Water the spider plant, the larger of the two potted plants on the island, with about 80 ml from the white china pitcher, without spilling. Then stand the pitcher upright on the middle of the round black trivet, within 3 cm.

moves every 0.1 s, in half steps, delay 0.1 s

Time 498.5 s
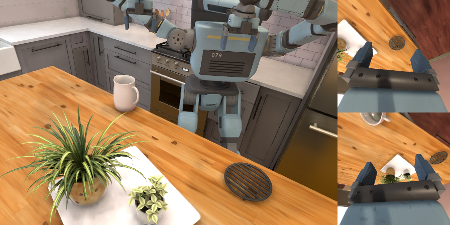C534 R475558487500600500600500501094e428534572 L567561454500600500600500501094e662531479

hold
L500498500
L500496500
Re497496499 L500490500e500490500
Re496492500 L500486500e500484500
R500502500e493492498 L500482500e500480500
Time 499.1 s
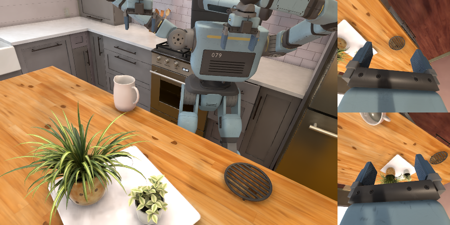C534 R475558487500600500600500501094e427533572 L567559454500600500600500501094e662529479

Re493492498 L500480500e500480500
R500502500e491490499 L500476500e500476500
Re490488497 L500472500e500472500
Re490486497 L500468500e500468500
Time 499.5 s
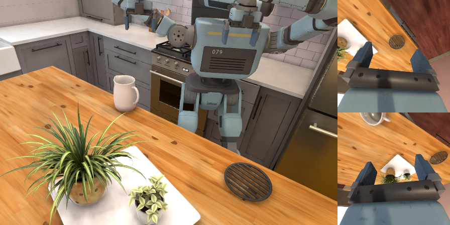C534 R475558487500600500600500501094e426532572 L567555454500600500600500501094e662525479

Re488484498 L500466500e500464500
Re488484496 L500464500e500462500
Re488484496 L500460500e500462500
Re488484496 L500458500e500462500
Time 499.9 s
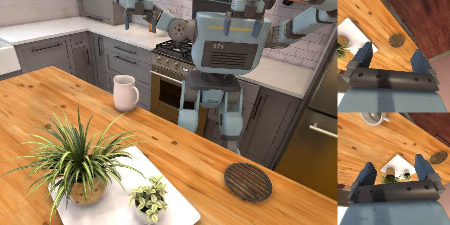C534 R475558487500600500600500501094e424528571 L567547454500600500600500501094e662517479

Re490484495 L500458500e500460500
Re490484495 L500458500e498458501
Re490484495 L500456500e498458501
Re490484497 L500456500e500458500
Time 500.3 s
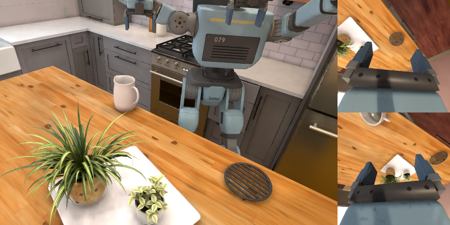C534 R475558487500600500600500501094e421525571 L567538454500600500600500501094e662508479

Re490484497 L500456500e500458500
Re492484497 L500458500e500458500
Re492482497 L500458500e500458500
Re492482497 L500460500e500460500
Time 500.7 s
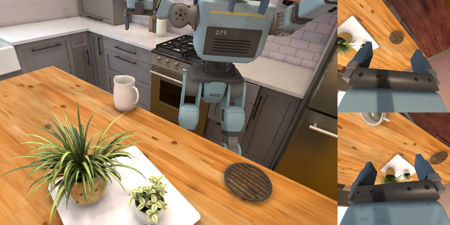C534 R475558487500600500600500501094e419520570 L567527454500600500600500501094e662497479

Re492482497 L500464500e500462500
Re494482496 L500466500e502464499
R500498500e495478498 L500468500e501464497
Re495476498 L500472500e501464497
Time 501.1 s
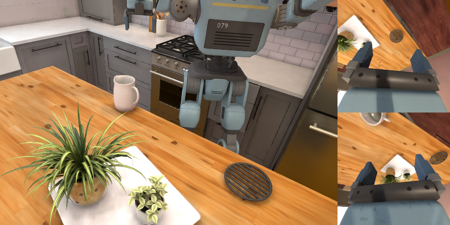C534 R475558487500600500600500501094e418517569 L567520454500600500600500501094e662491479

Re497480499 L500476500e502470499
Re497486499 L500478500e500478500
L500482500e500484500
L500486500e500486500
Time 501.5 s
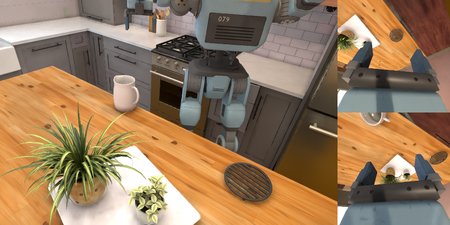C534 R475558487500600500600500501094e417513569 L567514454500600500600500501094e662484479

R500498500 L500490500
hold
hold
hold
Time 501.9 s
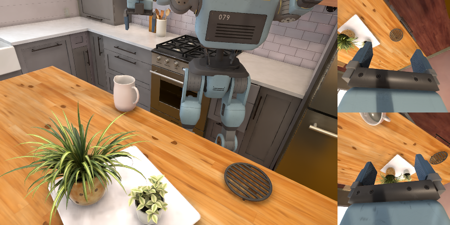C534 R475558487500600500600500501094e417512568 L567512454500600500600500501094e662482479

hold
R501502497
R506508493499500496500
R512514491497500493500
R516522487496498489500e496522489
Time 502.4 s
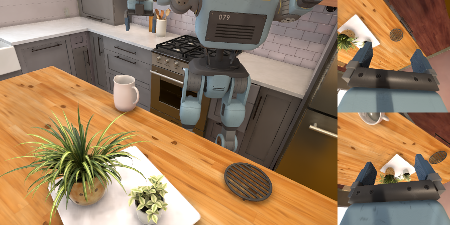C534 R476560486503600499600497501094e416514567 L567512454500600500600500501094e662482479

R521530483495498487500e494526485
R528536478493500483500e493536481
R535540475492500480500e491548482
R542544475490500476500e494556479
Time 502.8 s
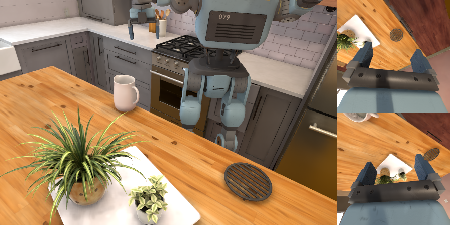C534 R482567481515599494599485502094e415522564 L567512454500600500600500501094e662482479

R547548473490502474500e494564479
R552550473490504469500
R556552474489504466500
R563550473488506464500
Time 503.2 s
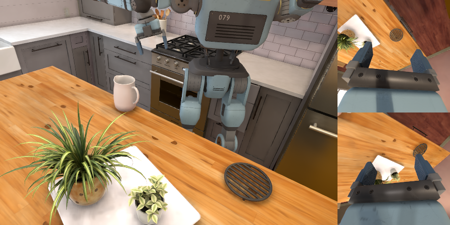C534 R492577476534593488594466502094e414533560 L567512454500600500600500501094e662482479

R566552476489508461500e505598491
R567550478488512459500e512600497
R567546480490514457500e514598508
R566542483488518453500e523604515
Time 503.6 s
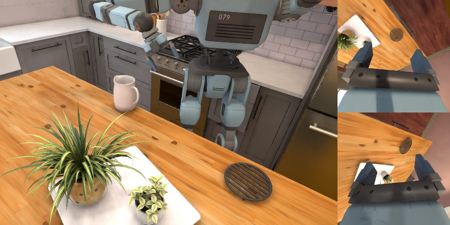C534 R508589471561575476577437499094e416560559 L567512454500600500600500501094e662482479

R562538484490522452500
R558534488490524452500
R552530490490526452500e545608543
R544526491491530450500
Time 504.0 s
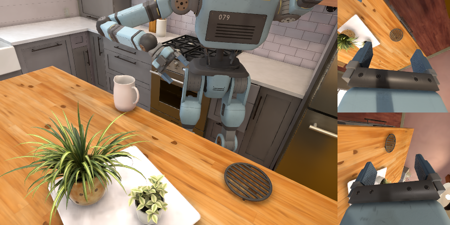C534 R520596468576551461553416494094e421577563 L567512454500600500600500501094e662482479

R536522492494532451500
R526522496494534453500
R515520500494538453500
R504520505496540457500
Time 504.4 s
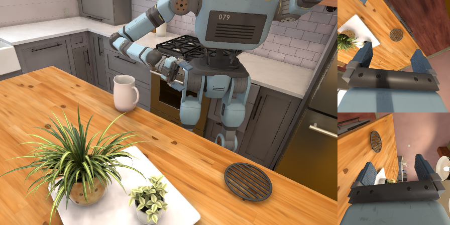C534 R527602467575516436512401490094e438604580 L567512454500600500600500501094e662482479

R495520509497542458500
R488520513495544461500e585556585
R481522518496544463500e587544584
R473524524497544465500e589532585
